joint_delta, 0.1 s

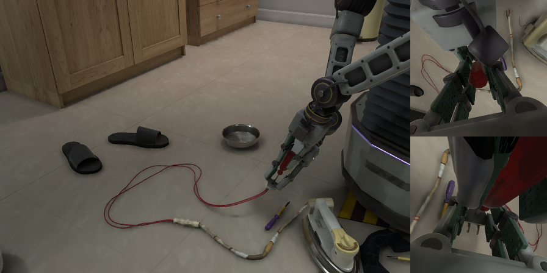R joints 6 21 -56 54 105 29 -83, 482 -207 105, 80 3 -59, 30 -88 37, 33. L joints 53 -8 -120 48 63 -29 -79, 465 -176 193, 18 -32 -93, -32 87 -37, 23. Torso joints 17. Camera 1084 489 756, -41 -77 -49, -88 48 -2

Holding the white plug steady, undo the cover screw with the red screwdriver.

R500500500500500500500468 L504504501507499498502477
